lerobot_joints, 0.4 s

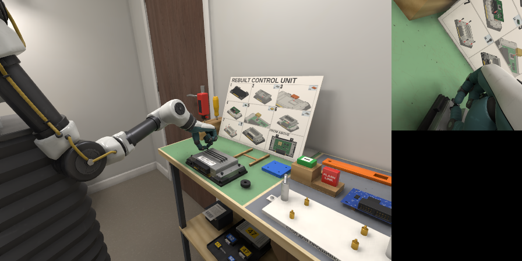R joints 12 4 89 -18 -61 12, 520 -326 35, 5 -26 -97, 97 -20 11, 0, tips 17 35 106, 19 55 108, 6 43 68, -10 41 61, -22 40 55. Torso joints 442. Base. Camera -78 -693 356, 78 54 -32, 55 -83 -9
{"j1.pos": 11.6, "j2.pos": 4.3, "j3.pos": 89.1, "j4.pos": -17.8, "j5.pos": -60.8, "j6.pos": 11.7, "grip.pos": 0, "thumb_x.pos": 17.2, "thumb_y.pos": 35.3, "thumb_z.pos": 105.6, "index_x.pos": 18.8, "index_y.pos": 54.8, "index_z.pos": 107.6, "middle_x.pos": 6.0, "middle_y.pos": 43.4, "middle_z.pos": 68.3, "ring_x.pos": -9.5, "ring_y.pos": 41.0, "ring_z.pos": 60.6, "little_x.pos": -21.7, "little_y.pos": 40.4, "little_z.pos": 55.4, "t1.pos": 441.8, "forward.pos": 0.0, "left.pos": 0.0, "turn_left.pos": 0.0}

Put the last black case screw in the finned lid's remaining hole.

{"j1.pos": 11.4, "j2.pos": 4.5, "j3.pos": 89.0, "j4.pos": -17.7, "j5.pos": -60.5, "j6.pos": 11.8, "grip.pos": 0, "thumb_x.pos": 17.4, "thumb_y.pos": 37.2, "thumb_z.pos": 104.9, "index_x.pos": 18.8, "index_y.pos": 52.7, "index_z.pos": 106.5, "middle_x.pos": 5.9, "middle_y.pos": 43.5, "middle_z.pos": 68.6, "ring_x.pos": -9.6, "ring_y.pos": 40.8, "ring_z.pos": 60.8, "little_x.pos": -21.5, "little_y.pos": 40.4, "little_z.pos": 55.4, "t1.pos": 441.7, "forward.pos": 0.0, "left.pos": 0.0, "turn_left.pos": 0.0}
